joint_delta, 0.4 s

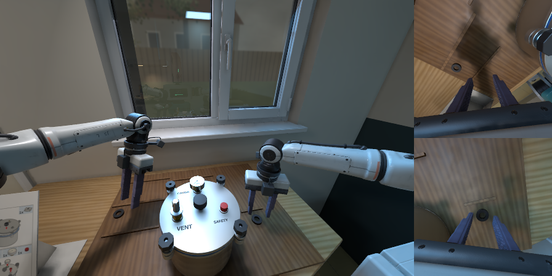R joints 97 42 -104 91 95 -80 -117, 504 -229 56, 0 0 -100, -26 -97 0, 52. L joints 102 21 -106 60 -74 106 -2, 522 224 137, -27 20 -94, -62 -79 1, 52. Torso joints 362. Base. Camera 162 -7 516, 91 -7 -41, -8 -100 0

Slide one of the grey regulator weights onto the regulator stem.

L413435450266421470259500 B500500500
